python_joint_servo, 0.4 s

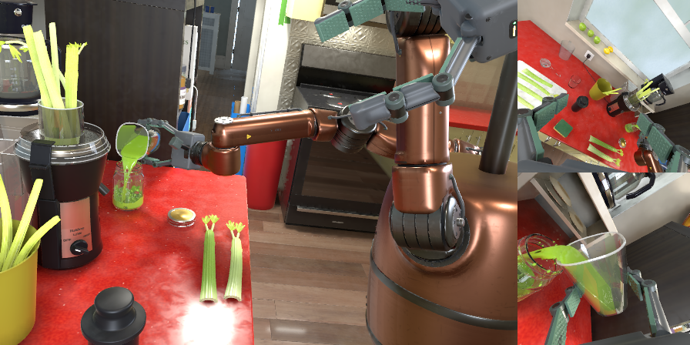R joints 118 -7 -98 35 -148 46 21, 824 335 159, 96 27 -10, 16 -21 97, 85. L joints 165 28 50 95 -109 -103 128, 124 586 512, 67 50 -55, 73 -55 40, 138. Torso joints 301. Camera -98 959 569, 57 -72 -39, -73 -66 15
right.servo_j([2.068, -0.130, -1.713, 0.613, -2.575, 0.799, 0.367])
right.gripper.move(0.085)
left.servo_j([2.874, 0.491, 0.867, 1.666, -1.909, -1.795, 2.226])
left.gripper.move(0.138)
torso.move(0.301)

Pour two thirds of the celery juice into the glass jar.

right.servo_j([2.076, -0.140, -1.730, 0.611, -2.586, 0.810, 0.346])
right.gripper.move(0.079)
